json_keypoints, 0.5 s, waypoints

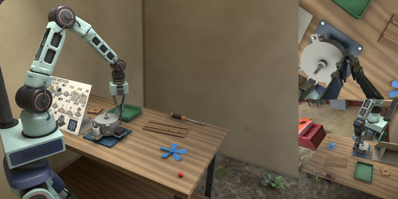R 460 72 130, -1 0 -100, 96 -29 -1, 9. Base. Camera -111 -1040 742, 52 76 -39, 82 -57 0
{"arm": {"points": [460.7, 71.5, 250.2, 445.6, 75.8, 130.4, 473.6, 67.4, 130.1]}, "base": [0.0, 0.0, 0.000]}

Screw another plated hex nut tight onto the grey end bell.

{"arm": {"points": [461.0, 72.1, 250.5, 446.7, 84.5, 130.6, 473.0, 58.1, 130.5]}}
